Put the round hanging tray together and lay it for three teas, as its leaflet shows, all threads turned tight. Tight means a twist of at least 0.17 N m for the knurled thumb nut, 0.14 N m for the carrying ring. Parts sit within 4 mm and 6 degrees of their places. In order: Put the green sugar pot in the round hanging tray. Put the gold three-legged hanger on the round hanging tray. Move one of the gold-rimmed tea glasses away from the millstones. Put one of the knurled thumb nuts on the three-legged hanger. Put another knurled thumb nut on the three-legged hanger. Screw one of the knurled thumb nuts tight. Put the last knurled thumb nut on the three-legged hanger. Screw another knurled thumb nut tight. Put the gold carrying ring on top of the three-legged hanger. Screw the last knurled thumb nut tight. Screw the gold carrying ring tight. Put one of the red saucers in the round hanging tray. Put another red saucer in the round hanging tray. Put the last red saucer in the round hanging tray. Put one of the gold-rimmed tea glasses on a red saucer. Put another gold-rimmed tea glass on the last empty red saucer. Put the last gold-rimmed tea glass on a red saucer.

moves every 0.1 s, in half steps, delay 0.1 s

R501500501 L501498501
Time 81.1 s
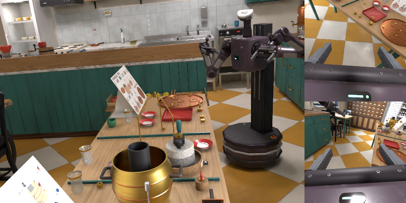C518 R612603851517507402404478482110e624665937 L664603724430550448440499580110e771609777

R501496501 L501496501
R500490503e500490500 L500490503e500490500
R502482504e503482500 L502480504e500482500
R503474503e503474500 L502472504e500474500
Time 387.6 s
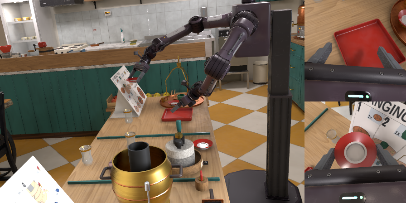C518 R456613708443570458440500580093e570537744 L522650658438565545559500581108e563572558

L503500394498464496500
L505500398497464497500
L505500406497464497500
L505500412497464497500
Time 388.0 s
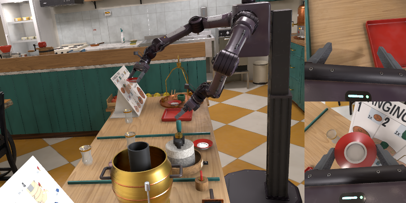C518 R456613708443570458440500580093e570537744 L522651635431567526535499594108e570566548

L505500418498464496500
L505500421500462497500
L507500425499464499500
L509500432499466499500
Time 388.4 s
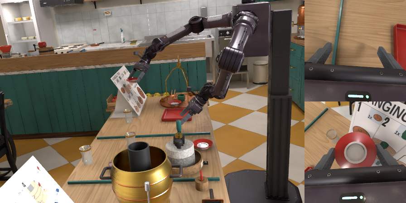C518 R456613708443570458440500580093e570537744 L523651616428569506507499600108e574562544

L508500445500472497500
L506498462500478497500
L505498480499488499500
hold
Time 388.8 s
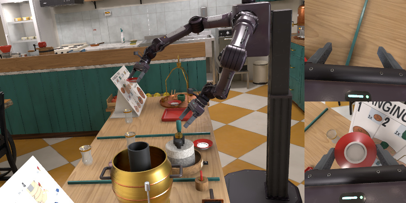C518 R456613708443570458440500580093e570537744 L524651605430571492488499599108e576560542

hold
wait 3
L504498504
hold
hold
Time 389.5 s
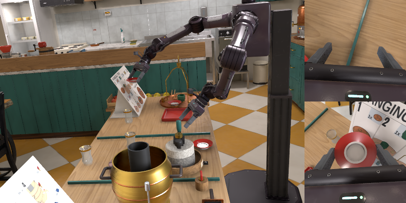C518 R456613708443570458440500580093e570537744 L524651605430571492488500599108e576560542

hold
B501497500
B502489500
B504478500
B506467500
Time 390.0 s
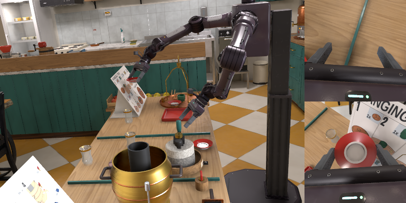C518 R457613710443571458440500580093e570537746 L524652607430571492488499599108e576560544

B508457500
B510449500
B511443500
R503498497 B511439500
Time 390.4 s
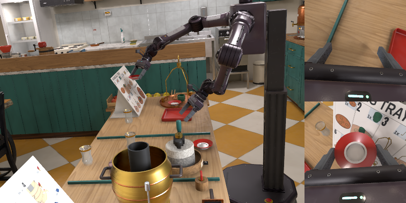C518 R459613731443570458440500580093e572537765 L526651629430571492488500599108e578561563

B512437500
B512438500
B511440500
B510445500
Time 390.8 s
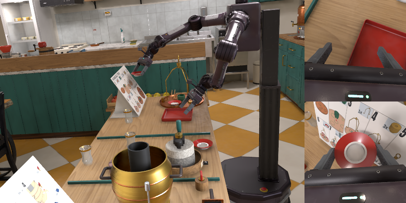C518 R461613759443570457440500580093e574537792 L529651657430571492488500599108e581561590

B509451500
B508460500
B506470500
B504481500
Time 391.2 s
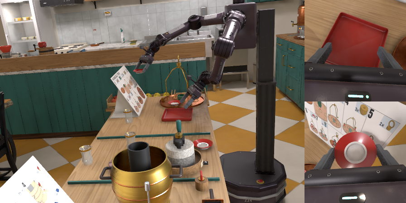C518 R463613780443570457440500580093e576537814 L531651678430571491488500599108e583560613

B501492500
hold
hold
hold
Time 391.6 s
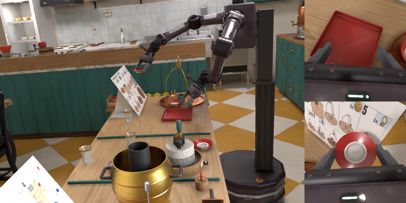C518 R464613783443570457440500580093e577537819 L531651680430571491488500599108e583560618

hold
hold
hold
hold
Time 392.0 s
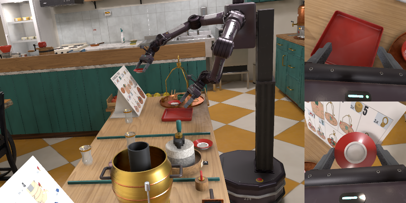C518 R463613783443570457440500580093e577537819 L531651680430571492488500599108e583561618

hold
R520506499500492500500
R538518500500484500500
R558530502500476500500
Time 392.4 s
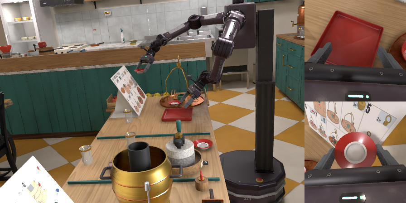C518 R466615782445571455437500578093e577537820 L531651680430571492488500599108e583560618

R575538499500470500500
R588546497499468501500
R593550496500470500500
R593552496500476500500
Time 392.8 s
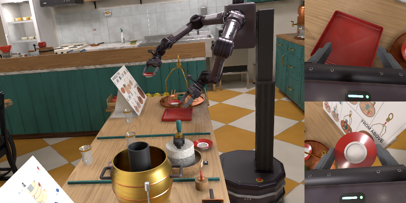C518 R482624782456570445422499562093e582538829 L531651680430571492488500599108e583560618

R592552495499484499500
R590554496499492499500e533526538
R591552499500496500500
R591552499e540526537
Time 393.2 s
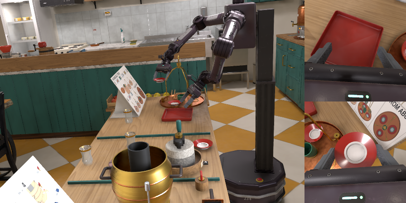C518 R502636781462570440416500554093e589541838 L531651680430571492488500599108e583560618

R588550499e538532532
R588552499e539530528
R582548500499498499500e531526520
R566538499e529526516
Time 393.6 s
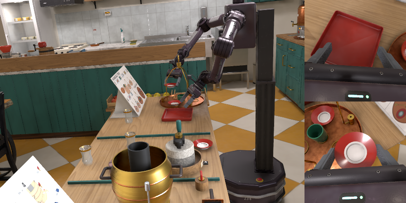C518 R521648781462570440415500553093e598546846 L531651680430571492488500599108e583560618

R548528498e526526513
R525514499e516516506
hold
hold
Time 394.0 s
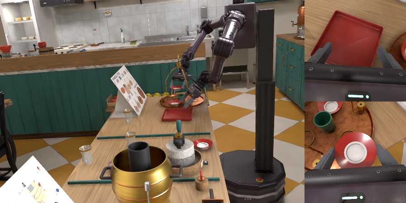C518 R529653780463570439415500553093e604551849 L531651680430571492488500599108e583560618

hold
R501498501501500501500
hold
R500500492
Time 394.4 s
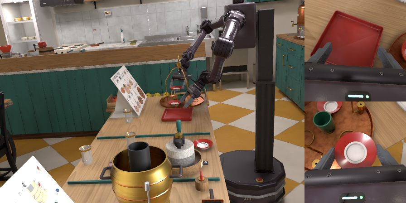C518 R529653780463571440415500553093e604551849 L531651680430571492488500599108e583560618

R498506476
R494510462
R491512454
R491514451
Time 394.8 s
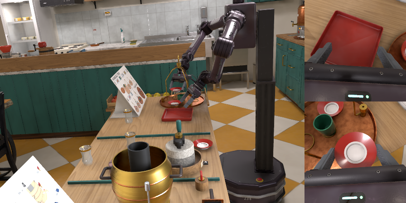C518 R528655774463571440415500553093e602553847 L531651680430571492488500599108e583560618

R492514452
R494516462
R498518479
R500516494
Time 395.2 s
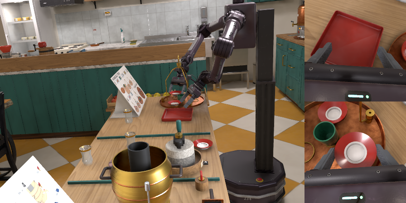C518 R526659765463571440415500553093e597557841 L531651680430571492488500599108e583560618

R503516500
R503516503
R501516501
R503512500500500500515
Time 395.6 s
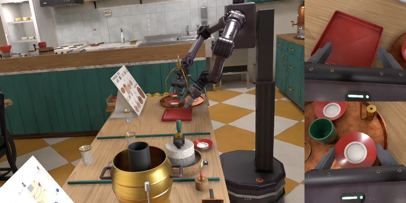C518 R526663765462571440415500553093e596560839 L531651680430571492488500599108e583560618

hold
hold
hold
hold
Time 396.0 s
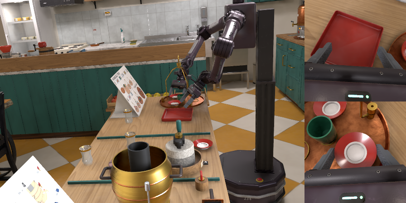C518 R526664764463571440415500553103e596561838 L531651680430571492488500599108e583560618

hold
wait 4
R500500503
hold
hold
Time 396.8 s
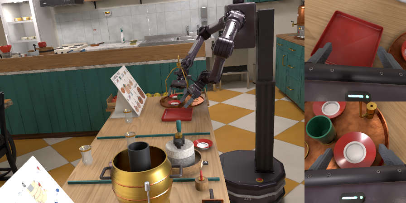C518 R525664765463571440415500553108e596561838 L531651680430571492488500599108e583560618

R503498500
hold
R503496503 L504498498
R506488508 L506498479
R509480514 L512500454
R514470521 L517502429
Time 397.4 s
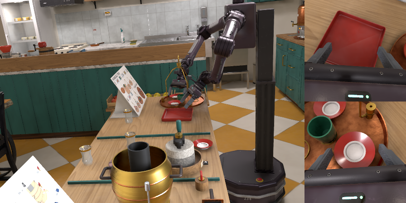C518 R526663766462571440415500553108e596560839 L532651677430571491488500599108e584559617

R517462532 L521504413499500501500
R512452549 L522502403
R504448564500500500472 L520502399500500503500
R486436566500502500500 L520502399499500504500
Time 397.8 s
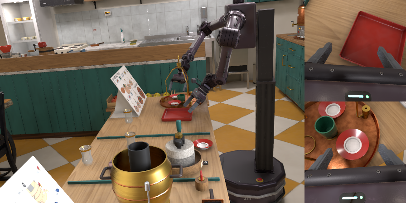C518 R528654774462571440415499553108e601554846 L536652657429570491488500599108e589548611

R470426559500504500500 L522502400499500507500
R455420551500508500500e506454514 L519502400499500507500
R448420544500510500500e499456507 L517502399498500509500
R443420538500508500500 L517502399499500510500
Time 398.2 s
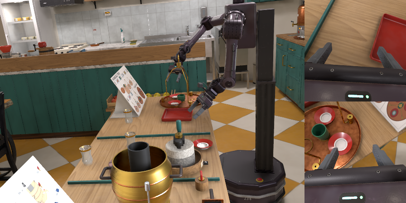C518 R521638787459571442418499557080e605544852 L540653635426567491488500599108e593539609

R440420535500510500500 L519502397499500510500
R439418534500512500500 L517502399499498507500
R440420535500514500500 L519502400
R441420538499518501500 L520502399
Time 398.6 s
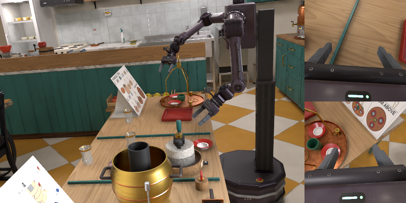C518 R507620795455571446423499563080e604536852 L543654612422562491487499599108e594537608

R442422539500524500500 L519502397499498499500
R448428539500530500500 L520504399500498494500
R455434540500532500500 L520504399500498492500
R456432541500532500500 L520504402501496490500
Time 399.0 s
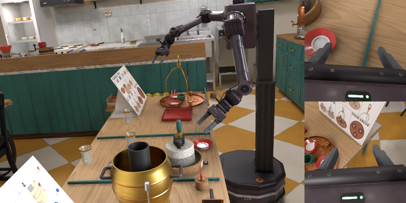C518 R494604803445571455437500577080e603530851 L547655589424564490487500599108e594537608

R455428543500528500500 L518502407501496490500
R465440535500520500500 L515502422501498490500
R474456525500514503500 L513502444500498492500
R489476515 L509498470
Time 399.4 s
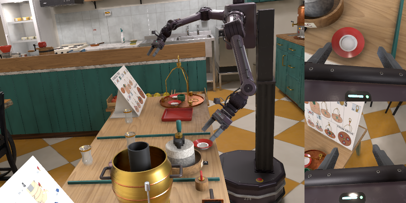C518 R485590811438571466452500588080e602526850 L550656570429570490485499599108e595540608

R499490507500502500500
R503498503 L503498503
hold
hold
